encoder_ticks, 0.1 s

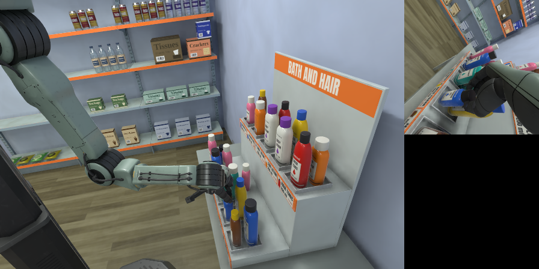R joints 62 10 86 42 -91 -117, 420 -350 128, 29 -24 -93, 65 76 0, 26, tips 19 33 149, 31 78 150, 8 76 149, -13 48 76. Torso joints 840. Base. Camera -33 -722 748, 60 62 -50, 66 -74 -12
2759,2160,3026,2529,1010,720,26,19,33,149,31,78,150,8,76,149,-13,48,76,840,0,0,2048

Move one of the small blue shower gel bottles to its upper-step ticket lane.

2759,2160,3024,2529,1011,719,10,24,70,134,28,58,144,7,61,143,-13,48,73,840,0,0,2048
